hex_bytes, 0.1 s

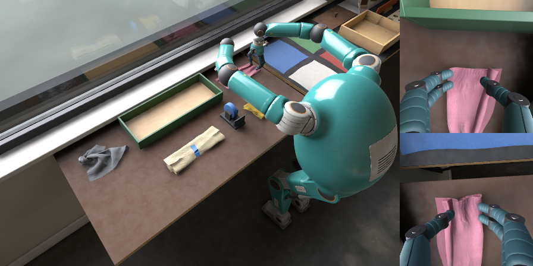R 311 1077 1326, 1 100 -1, 62 -1 -79, 42, tips 0 -30 145, 12 28 146, -12 29 146. L 128 1079 1193, 2 100 -1, -62 2 79, 49, tips 0 34 145, 12 -32 147, -12 -32 146. Base. Camera 1119, -2 80 60, 100 2 0

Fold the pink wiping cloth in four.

8038337958008008009898008008008008008008008008007FB7A978F800800800993800800800800800800800800800800800800
